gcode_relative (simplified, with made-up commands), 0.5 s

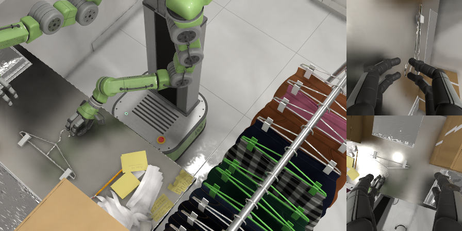R 671 -214 353, 9 12 -99, 30 -95 -9, 126, tips 18 -74 147, 18 74 147, -18 74 147, -18 -74 147. L 527 -33 38, 81 -13 -58, 57 -10 82, 16, tips 18 16 146, 18 -16 146, -18 -15 146, -18 15 146. Camera 944 830 1905, -36 -28 -89, -63 78 1

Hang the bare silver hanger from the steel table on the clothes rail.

T2 G91 G1 X18.4 Y-3.9 Z-4.2 A0.0 B0.0 C0.0 S16.9
T2 M100 (thumb) 0.0 0.1 0.9
T2 M100 (index) 0.0 -1.9 1.5
T2 M100 (middle) 0.0 -2.7 1.4
T2 M100 (ring) 0.0 2.6 1.4
